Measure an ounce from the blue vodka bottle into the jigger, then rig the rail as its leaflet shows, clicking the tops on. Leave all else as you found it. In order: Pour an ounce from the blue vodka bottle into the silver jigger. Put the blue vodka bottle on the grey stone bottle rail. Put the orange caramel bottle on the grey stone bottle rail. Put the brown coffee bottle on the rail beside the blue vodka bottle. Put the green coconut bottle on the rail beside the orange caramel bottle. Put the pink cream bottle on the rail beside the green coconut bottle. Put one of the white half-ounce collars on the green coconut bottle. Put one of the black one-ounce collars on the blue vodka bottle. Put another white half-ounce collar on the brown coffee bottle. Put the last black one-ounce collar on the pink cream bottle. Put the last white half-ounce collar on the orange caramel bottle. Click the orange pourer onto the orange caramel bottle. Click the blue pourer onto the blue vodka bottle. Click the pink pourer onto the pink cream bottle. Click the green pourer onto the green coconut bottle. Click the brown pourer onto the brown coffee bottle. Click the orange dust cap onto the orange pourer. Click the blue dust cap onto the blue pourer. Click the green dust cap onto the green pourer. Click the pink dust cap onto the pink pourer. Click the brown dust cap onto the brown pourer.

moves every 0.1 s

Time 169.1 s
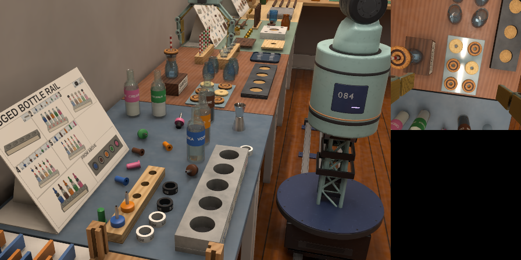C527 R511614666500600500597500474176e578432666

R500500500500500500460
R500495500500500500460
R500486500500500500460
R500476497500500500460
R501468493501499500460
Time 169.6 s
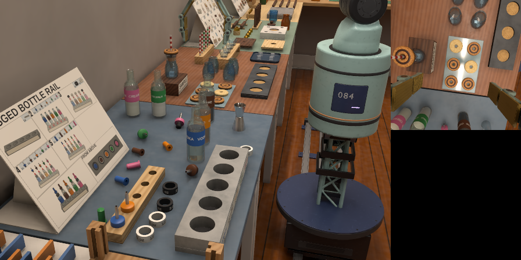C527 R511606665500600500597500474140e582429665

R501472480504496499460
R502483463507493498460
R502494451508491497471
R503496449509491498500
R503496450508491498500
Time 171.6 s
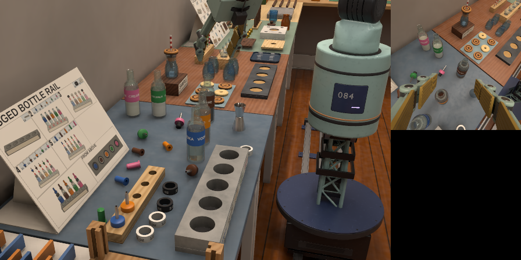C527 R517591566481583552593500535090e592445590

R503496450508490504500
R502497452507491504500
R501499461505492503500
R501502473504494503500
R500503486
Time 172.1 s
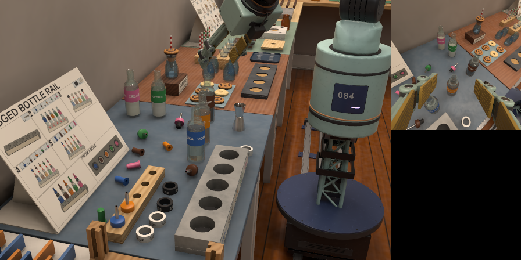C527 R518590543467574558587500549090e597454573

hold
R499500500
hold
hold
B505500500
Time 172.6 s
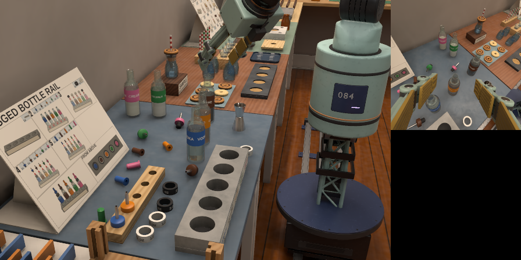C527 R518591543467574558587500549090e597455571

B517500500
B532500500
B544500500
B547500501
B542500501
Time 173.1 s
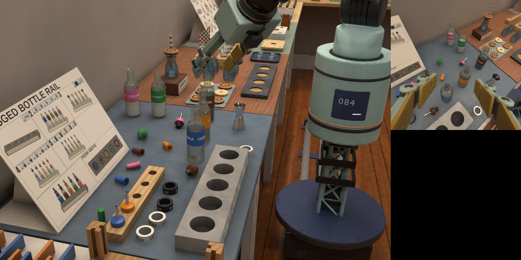C527 R514591526467575558587500550090e593455556

B530500500
B514500500
hold
hold
R500500500500499500500
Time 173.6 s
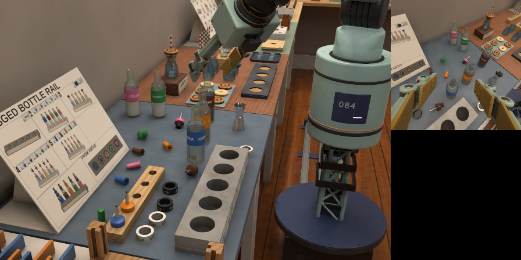C527 R512590519467574558587500549090e591455548

hold
hold
hold
R500501500
R500506500e500506500
R500513500e500514500
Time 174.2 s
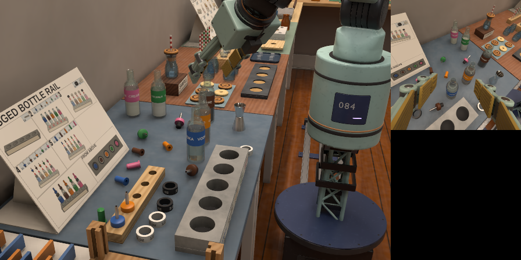C527 R512591519467574558587500550090e591456548

R500521500e500521500
R500525500e499524499
R500528500e499525498
R500526500e499524498
R500523500e500522499
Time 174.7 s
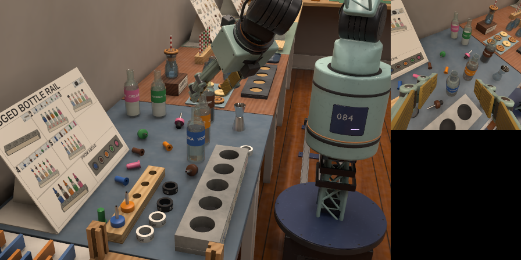C527 R512606519467574558587500550090e590468547

R500520500e500520500
R500519500e500519501
R500520500e500520501
R500521500e500521501
R500521500e500521500
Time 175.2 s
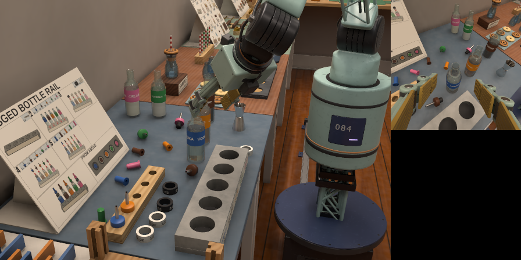C527 R512617519467574558587500550090e590479547

R500520500e500520500
R500517500e501519501
R500512500e502516503
R500505500
hold
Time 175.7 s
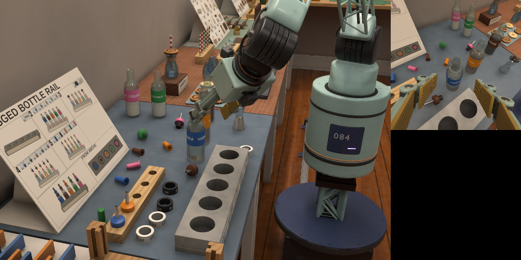C527 R512623519466574558587500550090e591488548

hold
hold
hold
R497505503500500500486
R494511507
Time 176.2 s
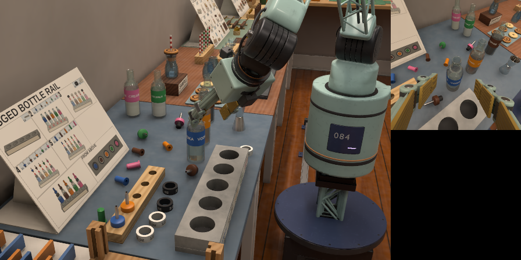C527 R511624519467574558587500550086e590488548

R491516511
R490518513
R489519514
R490519515
R492518515
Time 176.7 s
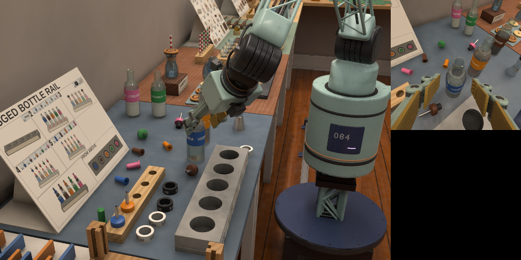C527 R506633526467574559587499550076e585491548

R492517513
R492517513
R492517514
R494515512
R495512509
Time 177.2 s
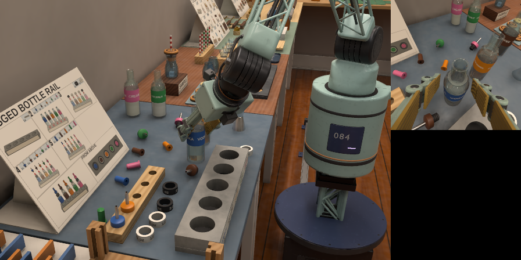C527 R502643533467574558587500550076e580494548

R498507505
R499502502
hold
hold
R500500500500501500464
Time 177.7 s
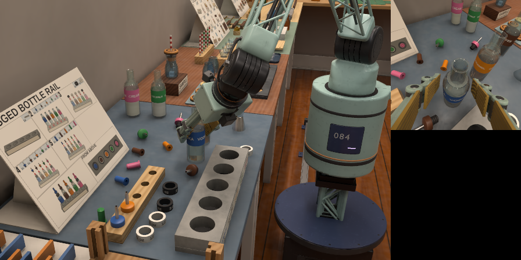C527 R501644534467574558587500550076e579494548

hold
R500500500500500500500
R500500500
hold
hold
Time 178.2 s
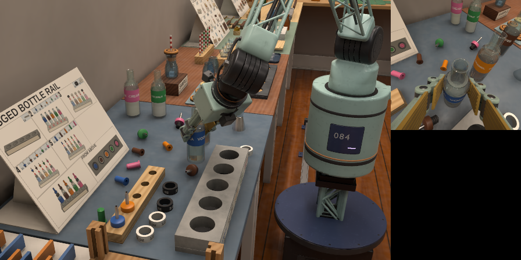C527 R501644534467574558587500550053e579494548

hold
hold
R500499500
R500492500
R501483500
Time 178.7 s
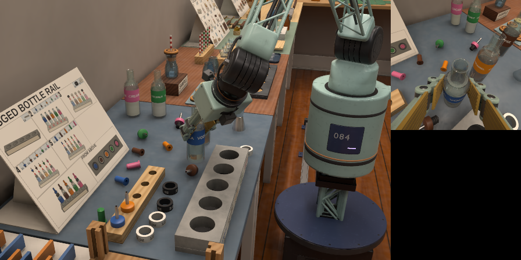C527 R501642534467574558587500550053e579494549

R504471502499500500500
R509463505498500499500
R519465512496500497500
R528476518494501496500
R533491523493501496500
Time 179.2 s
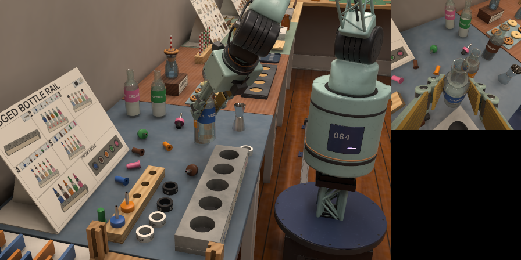C527 R509627539468579553586501550053e588479561

R536500523493501495500
R537506524493501494500
R537508523493501493500
R536508523492501493500
R536508523492501493500
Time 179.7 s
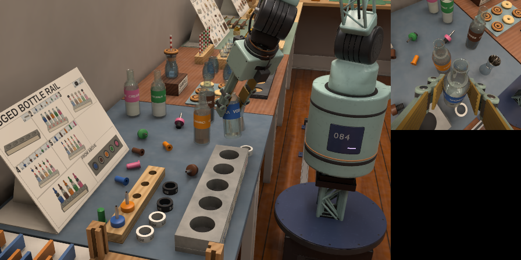C527 R530631553475588540586501551053e598467576

R537508524492501494500
R537509524492501494500
R536508523492501493500
R534508522491501491500
R527508518488501490500
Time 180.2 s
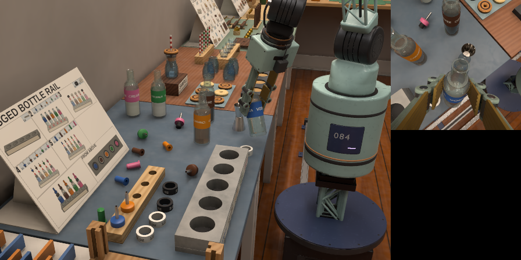C527 R548636565484595525586501550053e606458590

R518507512485501489500
R509506506484501489500
R502505502484501490500
R498505501485500491500
R497505502486500492500
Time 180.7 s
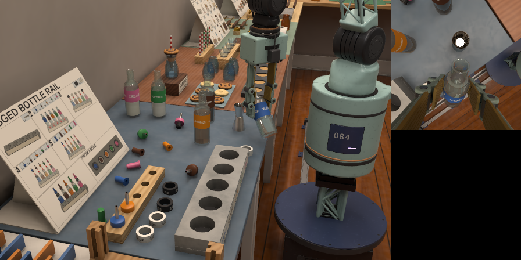C527 R552639567501600498587500550053e603455605

R498505502487500492500
R498506502487500492500
R498506502486500492500
R497507503485500491500
R497506504484500491500
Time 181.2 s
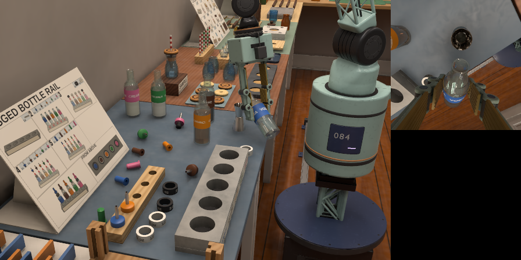C527 R551642568514596477587499550053e591457613

R496505504484501491500
R496504504485501492500
R497503503488500494500
R498502501492500496500
R499501500
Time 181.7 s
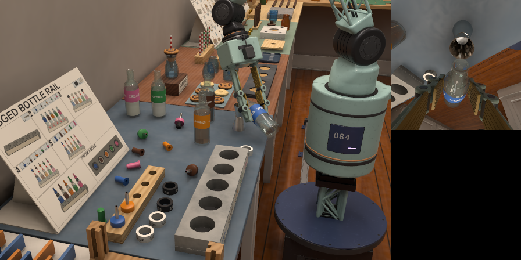C527 R550644570526586455587500550053e575464621

hold
R500500500500500500500
hold
R500499500498500499500
R500499500496500498500
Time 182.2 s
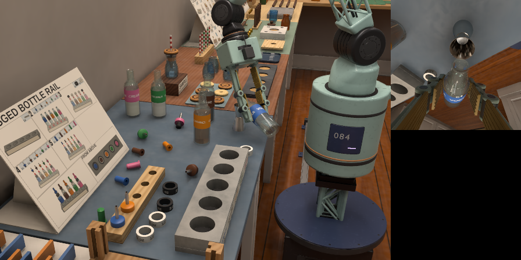C527 R550644570526585454587500550053e574464621

R499499501493500496500
R499497501492500495500
R499496501492500495500
R500496500493500496500
R500497500494500497500
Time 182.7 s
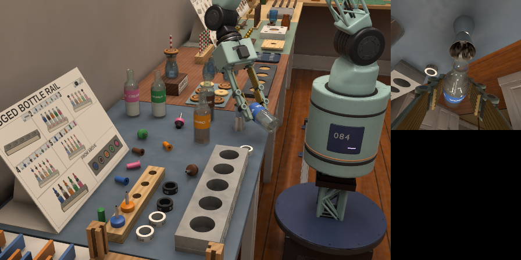C527 R550643570532577445587500550053e566468625

R500496500495500498500
R500496500496500498500
R500498500497500498500
R500499501497500498500
R500499501
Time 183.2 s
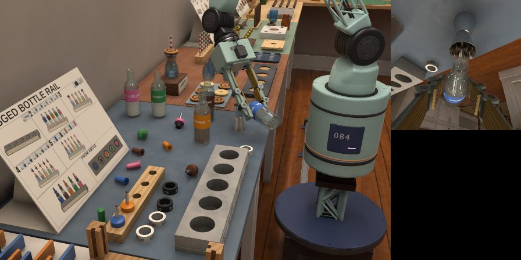C527 R550642570535571439587500550053e562471628

R499499501498500499500
R500499500
hold
hold
hold
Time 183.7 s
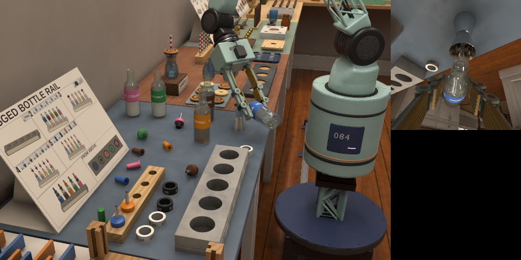C527 R550642570535571438587500550053e561471628

hold
hold
hold
R500499500
hold
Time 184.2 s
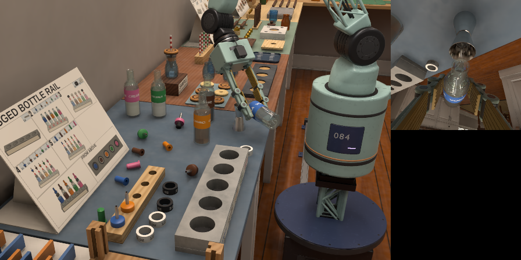C527 R550642570535571439587500550053e561471628

R500499500499500499500
hold
hold
hold
hold
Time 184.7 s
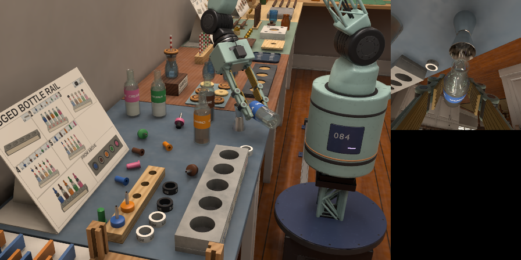C527 R550642570536570438587500550053e560472628

hold
hold
R500498500
R500498500499500500500
hold
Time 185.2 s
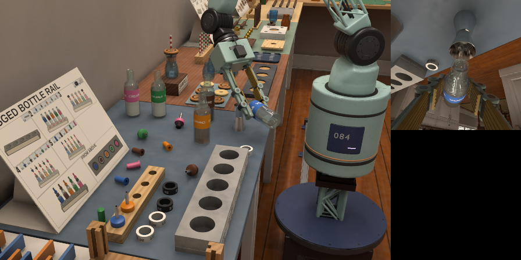C527 R550641570536570438587500550053e561472628

R499500501
hold
hold
hold
hold
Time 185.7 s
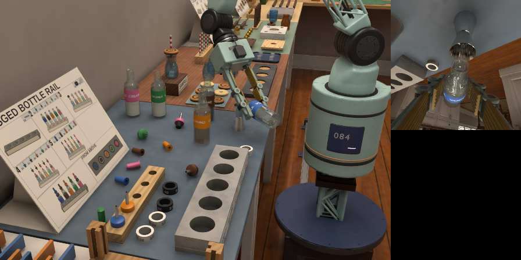C527 R550641570536570438587500550053e560472629

hold
hold
R500499500
R500499500499500499500
hold
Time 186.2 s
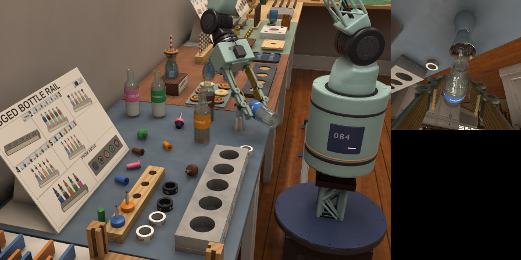C527 R550641570536569437587500550053e560472629

hold
hold
hold
hold
hold
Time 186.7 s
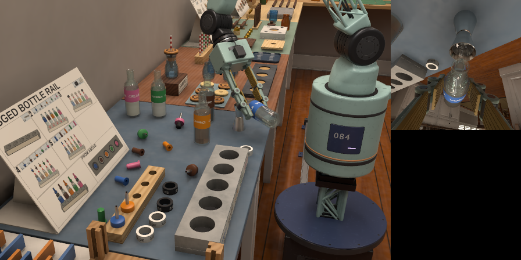C527 R550641570536569437587500550053e560472629

hold
hold
hold
hold
hold
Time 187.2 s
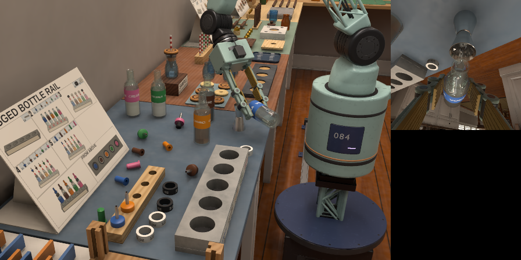C527 R550641570536569437587500550053e560472629

hold
hold
hold
hold
hold
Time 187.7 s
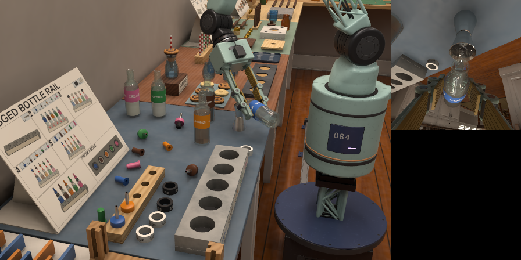C527 R550641570536569437587500550053e560472629

hold
hold
hold
hold
hold
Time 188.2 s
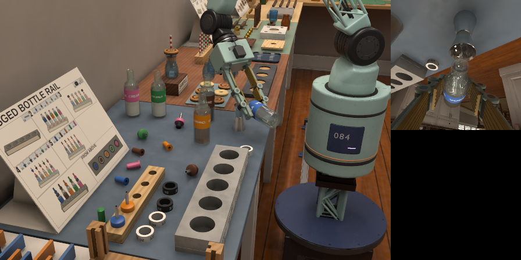C527 R550641570536569437587500550053e560472629

hold
hold
hold
hold
hold
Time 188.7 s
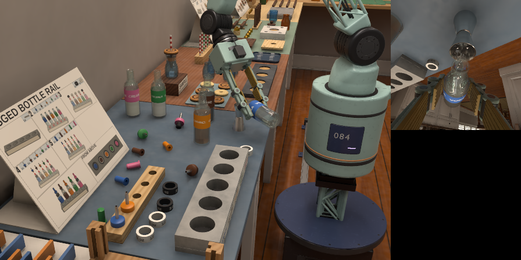C527 R550641570536569437587500550053e560472629

hold
hold
hold
hold
R500501500502500501500
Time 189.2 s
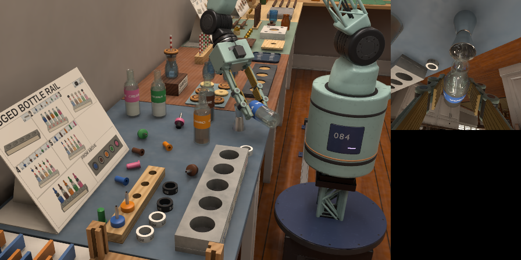C527 R550641570536569437587500550053e560472629

R500503500505500503500
R501504499508500504500
R501504499508500505500
R500503500507500505500
R500503501506500504500
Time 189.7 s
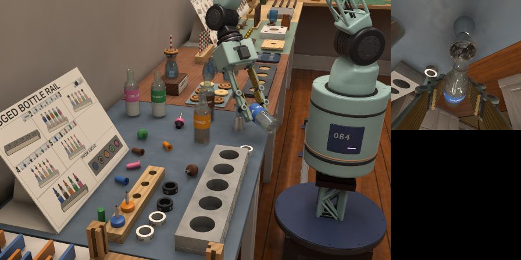C527 R550644570530579446587500550053e567468624

R500501500504500502500
hold
hold
hold
hold
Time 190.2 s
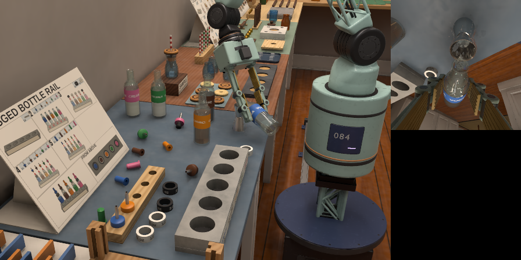C527 R550644570529581449587500550053e569467623

hold
R501499500502500501500
R501499500505500503500
R501498498510500506500
R502497497513500508500
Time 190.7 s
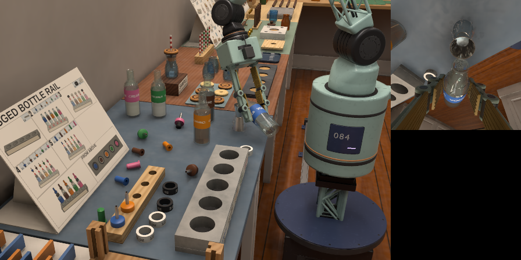C527 R550644570525587457587500550053e574464621

R502496497516500509500
R501495497517500509500
R501493496516500509500
R501492496514500508500
R501492497513500508500
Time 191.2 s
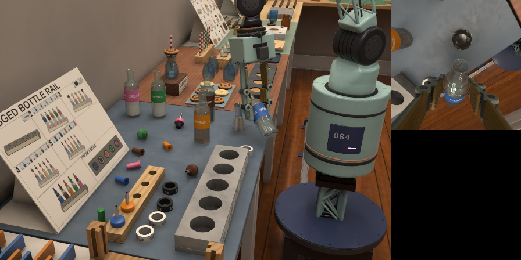C527 R551641568510598483587500549053e593457611

R501492498513500507500
R501492498513500507500
R501493498513499508500
R501494498514499508500
R500492499515500508500
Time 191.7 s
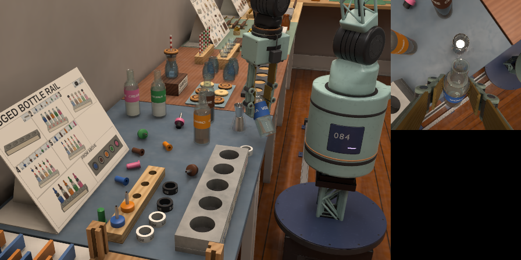C527 R552638567497600505587500550053e604455603

R499490499516500509500
R498482495514500508500
R495472488510499506500
R490473477507499504500
R486486464505498503500
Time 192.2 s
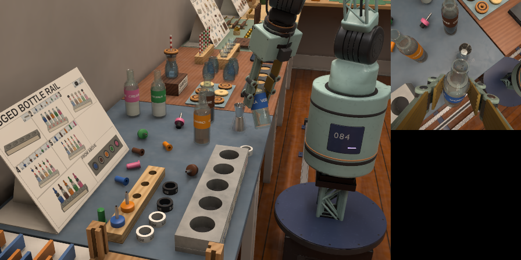C527 R549627560484595526586500551053e611455596

R483497455505497502500
R482500453504497502500
R482499453503497503500
R482499453502497504500
R482499453502496504500
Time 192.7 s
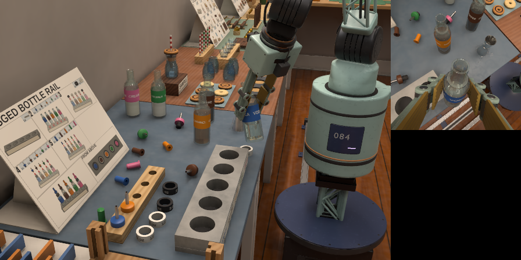C527 R539626535480592534584499555053e605464577

R482499454502496504500
R482499454502496504500
R482499454502497504500
R482500453503497504500
R483500453503496504500
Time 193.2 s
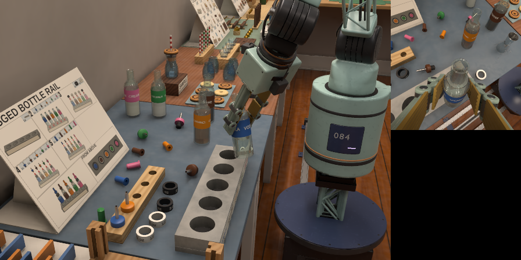C527 R530626510473588539581499559053e600475558

R483500453503496504500
R482498454502496504500
R481499454502496504500
R482499454502496504500
R482500453503496505500
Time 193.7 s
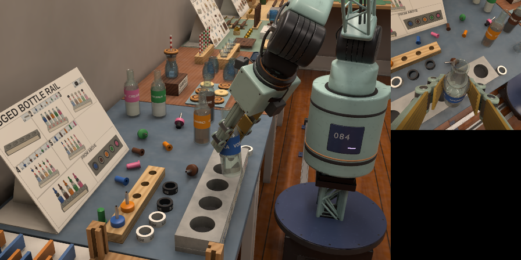C527 R522625488468585542578498562053e597491540

R482499454503496505500
R482499454503496505500
R482499454503496505500
R482500454503496505500
R482500454503496505500
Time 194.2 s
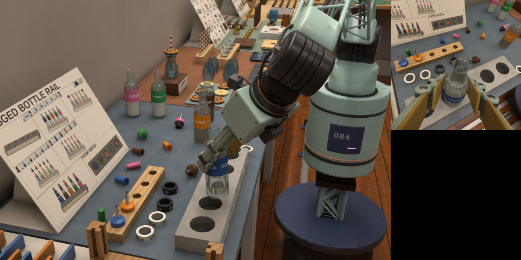C527 R511625461461579547575498566053e593512522

R482500454502495506500
R482501456502495506500
R486505466502496505500
R491511480
R496511492500498503500
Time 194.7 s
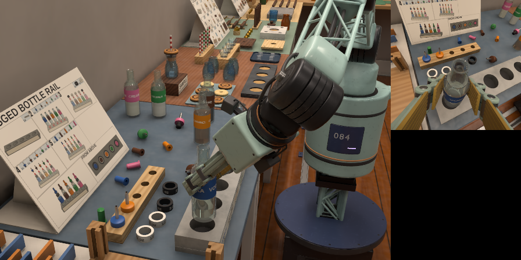C527 R505628444455575548572499570053e591535508

R499505497
hold
hold
hold
hold
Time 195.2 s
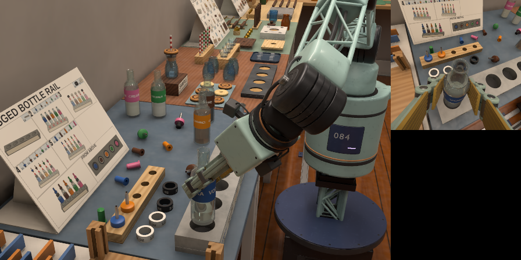C527 R505628443453575546571501570053e591535508

R500500500501500500500
R500502500
R499505500
R499505500
R499505500
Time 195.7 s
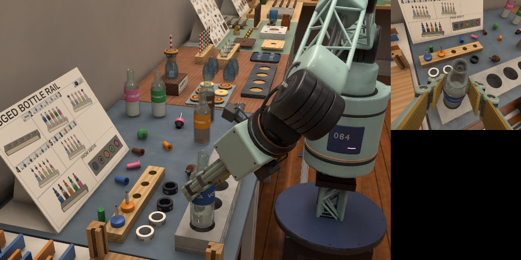C527 R504630443453575547571500570053e591536507

R500504500
R500505500
R500505500
R500505500
R500505500
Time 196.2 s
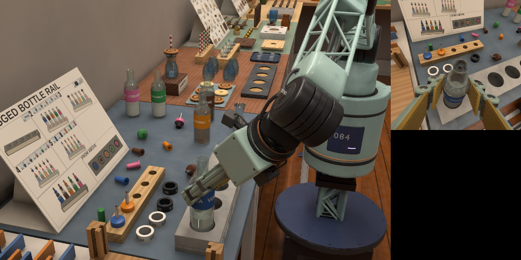C527 R504633443453575547571500570053e591537507

R500505500
R500505500
R500505500
R501505500
R501506500
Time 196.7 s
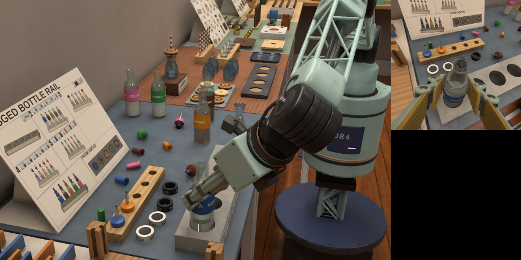C527 R504636443453575547571500570053e590539506

R500506500
R500506500501500500500
R500505500
R500505500
R500505500
